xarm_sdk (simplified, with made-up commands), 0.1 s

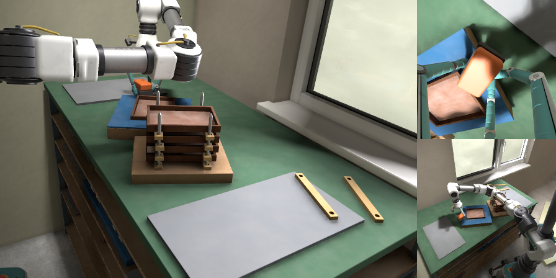R 508 -479 859, -14 0 -99, 46 -88 -7, 35, tips 0 -44 198, 6 13 194, -3 13 193. Base. Camera -738 -484 1290, 88 -17 -44, -15 -99 8
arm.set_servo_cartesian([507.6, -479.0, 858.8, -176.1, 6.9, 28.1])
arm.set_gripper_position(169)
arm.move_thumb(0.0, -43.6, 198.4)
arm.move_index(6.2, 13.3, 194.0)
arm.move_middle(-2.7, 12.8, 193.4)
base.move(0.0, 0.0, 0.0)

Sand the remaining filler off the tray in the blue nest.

arm.set_servo_cartesian([518.7, -475.6, 859.3, -175.9, 7.2, 28.3])
arm.set_gripper_position(96)
arm.move_thumb(-1.0, -7.4, 190.3)
arm.move_index(-1.6, -6.7, 187.3)
arm.move_middle(6.6, -12.1, 184.6)
